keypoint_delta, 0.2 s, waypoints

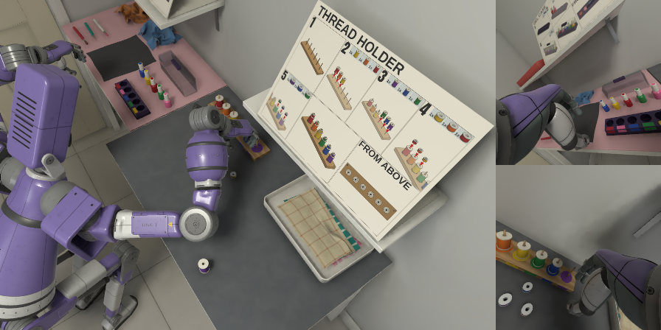R -26 977 754, 2 100 2, 90 -3 44, 43, tips 15 17 124, 21 76 126, 4 76 125, -13 76 122. L -597 879 1022, 16 94 30, -44 34 -83, 40, tips 15 -19 124, 21 -74 126, 4 -74 125, -13 -74 122. Base. Camera 1081, 0 83 56, 100 0 0

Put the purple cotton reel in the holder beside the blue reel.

R491500467496500498506500499t500500500i500500500m500500500r500500500 L500500500502498504498501496t500500500i500501500m500501500r500500500 B500500500
